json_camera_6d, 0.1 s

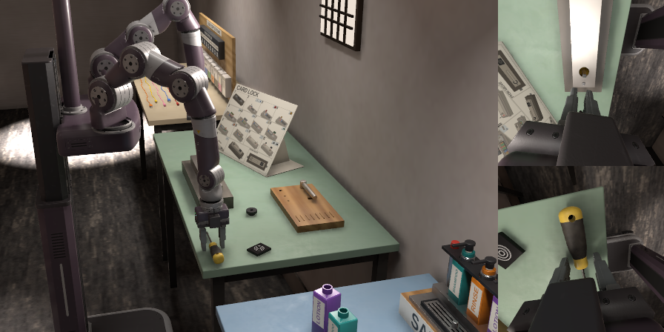R -109 237 1862, 1 93 38, -97 10 -23, 46. L -187 -113 2355, 0 93 38, -100 3 -7, 16. Base. Camera 938, 0 -93 -38
{"right": {"position": [-0.109, 0.237, 1.862], "rotation": [0.255, 0.362, -0.897, -0.967, 0.102, -0.234], "gripper": 0.046}, "left": {"position": [-0.187, -0.113, 2.355], "rotation": [0.080, 0.374, -0.924, -0.997, 0.027, -0.075], "gripper": 0.016}, "base": [0.000, 0.000, 0.000]}

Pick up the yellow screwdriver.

{"right": {"position": [-0.110, 0.241, 1.864], "rotation": [0.254, 0.360, -0.897, -0.967, 0.105, -0.232], "gripper": 0.046}, "left": {"position": [-0.187, -0.113, 2.355], "rotation": [0.080, 0.374, -0.924, -0.997, 0.028, -0.075], "gripper": 0.016}, "base": [0.000, 0.000, 0.000]}
